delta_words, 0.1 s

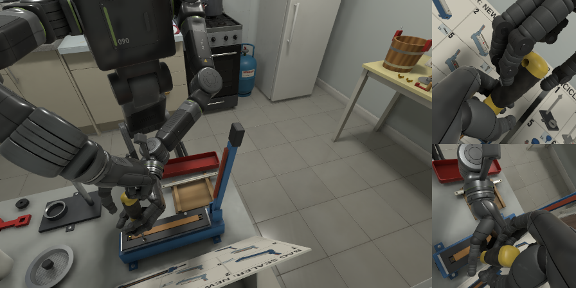R -194 399 261, -16 97 -17, 65 23 72, 48, tips 15 15 124, 24 77 125, 6 78 125, -10 41 59, -22 40 53. L -212 469 238, -56 17 -81, -82 0 57, 8, tips 15 -35 125, 24 -58 125, 7 -58 125, -10 -40 66, -22 -39 60. Base. Camera 659, -1 68 74, 100 1 0

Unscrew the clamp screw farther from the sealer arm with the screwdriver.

R right 3 up 8 away 3 tipnear 2 cw 29 tipright 1 open 10t500495500i500506500m500504500r500500504l500499504 L right 0 close 1t500500500i500500500r500500500l500500500 B500500500
